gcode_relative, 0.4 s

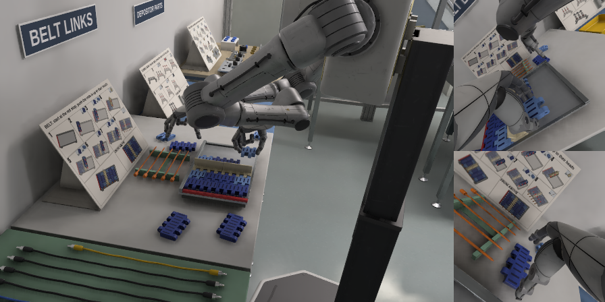R 641 -47 57, 3 1 -100, 92 38 3, 104, tips 9 -10 133, 25 112 135, 7 113 135, -11 43 71. L 354 -21 91, 4 2 -100, -96 -28 -5, 45, tips 13 -19 134, 25 -80 135, 7 -80 136, -11 -47 60. Base. Camera -55 1087 729, 36 -80 -48, -90 -44 6

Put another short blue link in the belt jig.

T1 G91 G1 X0.1 Y0.5 Z-0.1
T2 G91 G1 X-1.5 Y4.7 Z-18.7 A0.0 B0.0 C0.0 S29.9
T2 M100 (thumb) -1.0 -0.1 0.0
